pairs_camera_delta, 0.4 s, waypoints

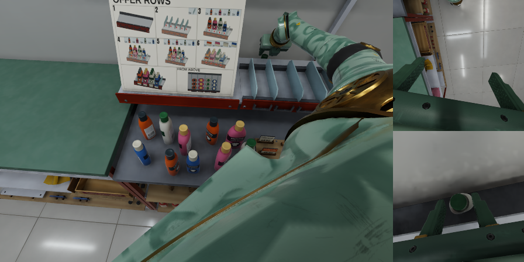R 321 -356 798, 5 -3 100, 100 6 -5, 44. L -474 144 31, -1 55 83, -40 76 -51, 110. Base. Head -41 56. Camera 1455, 0 -55 -83

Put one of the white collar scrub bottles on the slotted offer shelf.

R: position x=+0 y=+9 z=+26 | L: position x=+0 y=+0 z=+0 | base forward=+0 left=+0 turn_left=+0.0
